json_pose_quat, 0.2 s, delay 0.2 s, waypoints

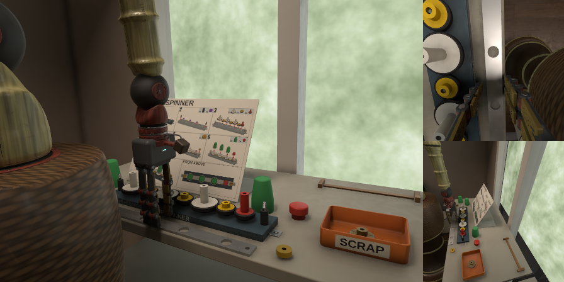R 276 -147 33, 0 0 -100, -98 22 0, 44. Camera -302 -488 338, 92 33 -21, 33 -94 -4
{"arm": {"position": [0.276, -0.147, 0.033], "rotation": [0.001, 0.624, -0.781, 0.002], "gripper": 0.044}}

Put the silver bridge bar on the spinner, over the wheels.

{"arm": {"position": [0.275, -0.146, 0.030], "rotation": [-0.001, 0.624, -0.781, 0.002]}}
